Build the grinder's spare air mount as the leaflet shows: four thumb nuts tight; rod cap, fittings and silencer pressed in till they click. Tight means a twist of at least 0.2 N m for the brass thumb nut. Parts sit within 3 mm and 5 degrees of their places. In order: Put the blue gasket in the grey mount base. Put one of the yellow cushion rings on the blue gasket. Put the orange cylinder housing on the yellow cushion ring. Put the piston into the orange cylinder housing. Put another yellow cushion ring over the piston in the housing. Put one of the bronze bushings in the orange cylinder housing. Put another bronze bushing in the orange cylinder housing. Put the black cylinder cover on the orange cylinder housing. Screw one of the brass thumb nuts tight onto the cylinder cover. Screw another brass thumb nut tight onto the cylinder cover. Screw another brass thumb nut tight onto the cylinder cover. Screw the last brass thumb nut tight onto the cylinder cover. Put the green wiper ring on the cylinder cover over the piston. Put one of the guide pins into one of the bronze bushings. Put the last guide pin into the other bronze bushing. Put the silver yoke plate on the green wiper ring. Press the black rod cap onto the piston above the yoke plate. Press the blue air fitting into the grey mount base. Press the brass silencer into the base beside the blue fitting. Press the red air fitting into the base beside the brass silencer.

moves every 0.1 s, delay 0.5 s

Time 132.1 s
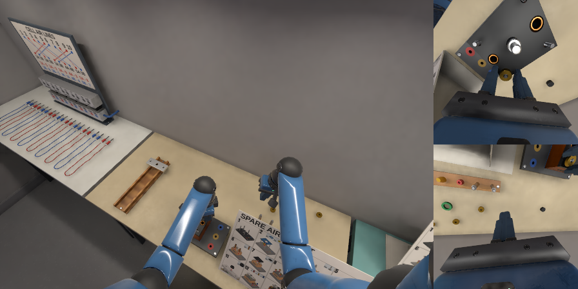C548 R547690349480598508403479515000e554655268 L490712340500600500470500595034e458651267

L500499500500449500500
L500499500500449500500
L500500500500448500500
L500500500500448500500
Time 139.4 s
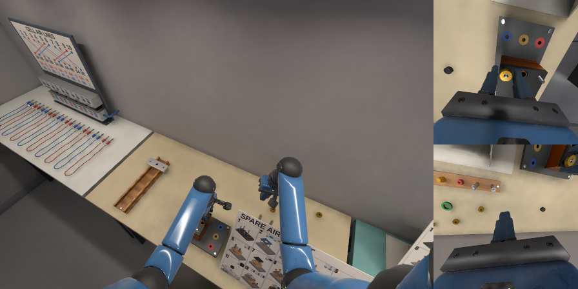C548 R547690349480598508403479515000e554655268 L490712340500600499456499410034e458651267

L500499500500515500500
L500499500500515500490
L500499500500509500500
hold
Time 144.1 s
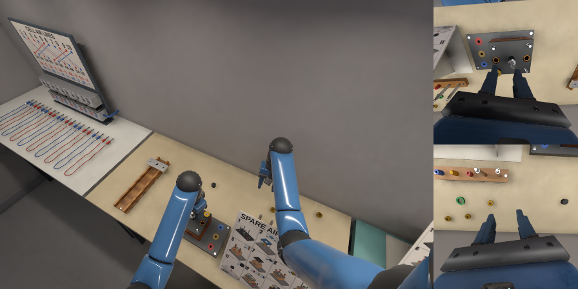C548 R555695362494599487404498529046e554648288 L477693334500600504425497566034e453654259

R509533490500505499500 L453505476503482498500
R505523495501503499500 L453505476503482498500
R502512498 L455504476503483498500
L458502478503484498500
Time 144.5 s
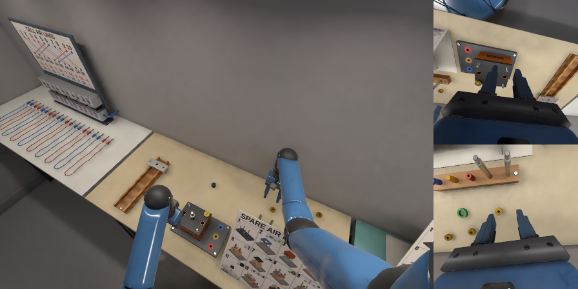C548 R564715358487596474409499542046e559644296 L457692324501599510410496543034e446656244

L467500483502488499500
L478499489501492499500
L488499495501495500500
L496500498
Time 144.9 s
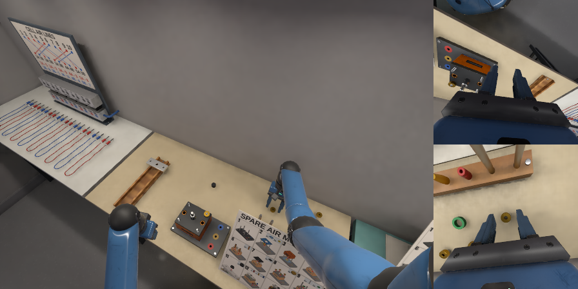C548 R567728354486595474412500548046e562643297 L436694313501599515402499517034e446656229

hold
L500500500
hold
hold
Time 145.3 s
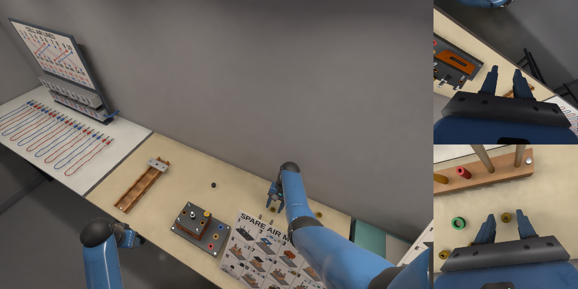C548 R567729355486596474412500548046e562643297 L424694307502598518400502501034e451655224

hold
R499499499
hold
R500500500
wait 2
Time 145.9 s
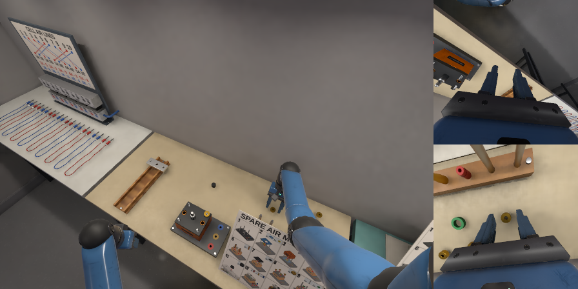C548 R567729355486596474412500548046e562643297 L423694307501598518400501501034e451655223

R501506500
R501512500
R501513500
R501511500
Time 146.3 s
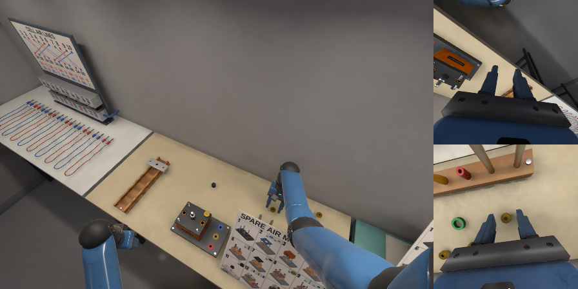C548 R567729354486596474412500548046e562643297 L423694307501598518400501501034e451655223

R500506500
hold
hold
R500500500500500500471
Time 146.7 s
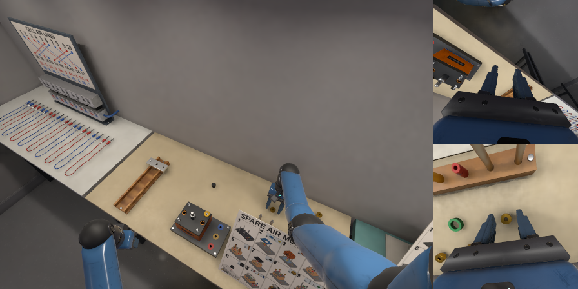C548 R567732354486595474412500548046e562642298 L423694307501598518400501501034e451655223

hold
hold
hold
hold
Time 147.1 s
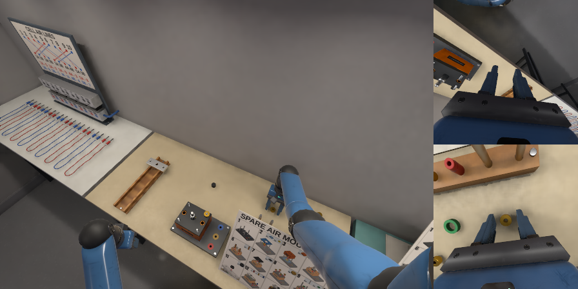C548 R567734354486595474412500548046e563640300 L423694307501598518400501501034e451655223

hold
hold
hold
hold
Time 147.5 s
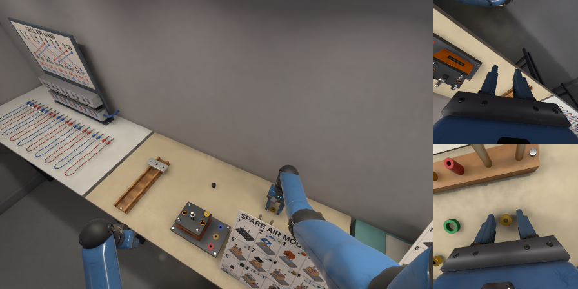C548 R568734355486595474412500548038e563640301 L423694307501598518400501501034e451655223

R500500499500500500490
hold
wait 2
R500500500
hold
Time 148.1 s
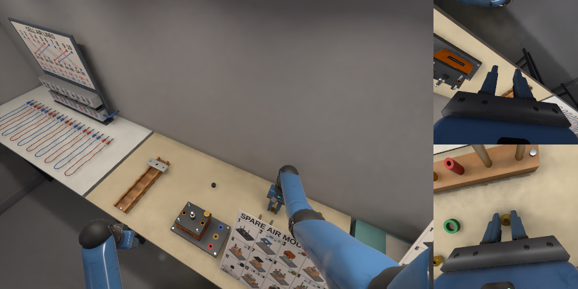C548 R568734354486595474412500548024e563640301 L423694307501598518400501501034e451655223

hold
R498493500
R494485501499499500500
R482482501496497501500
R470481502494496502500
R460480503494494502500
R455479503495493502500
